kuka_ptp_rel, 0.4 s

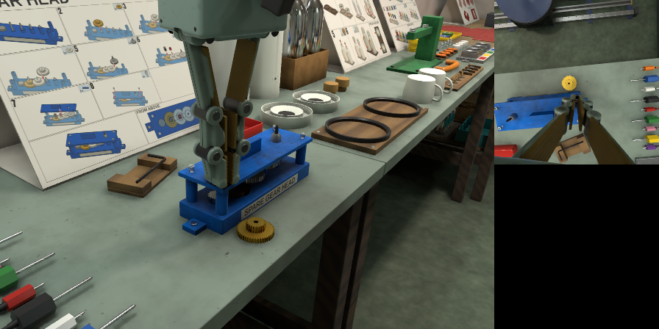R joints -27 59 92 0 30 -141, 787 384 92, 0 0 -100, 21 98 0, 6. Torso joints 233. Base. Camera 464 774 331, 53 -73 -42, -80 -60 4

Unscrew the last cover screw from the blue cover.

PTP_REL {A1 0.02, A2 -0.10, A3 0.27, A4 0.08, A5 -0.42, A6 -20.62}
GRIP(21.1)
